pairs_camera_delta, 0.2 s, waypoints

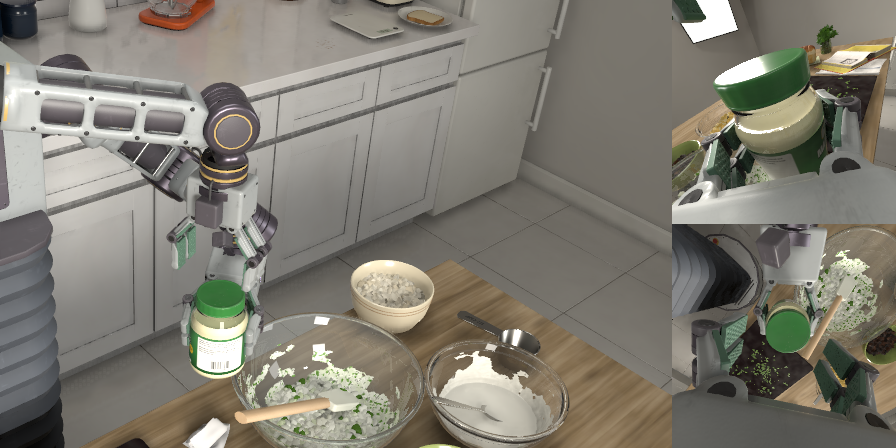R -166 60 1261, -12 84 53, 93 28 -23, 95. L -173 162 1318, -12 71 -69, -99 -15 2, 81. Camera 1050, 11 -84 -53

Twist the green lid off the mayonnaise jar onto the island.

R: position x=+0 y=+19 z=+11 rotation rx=-0.4 ry=+3.2 rz=+1.5 | L: position x=+0 y=-2 z=+0 grip=-9
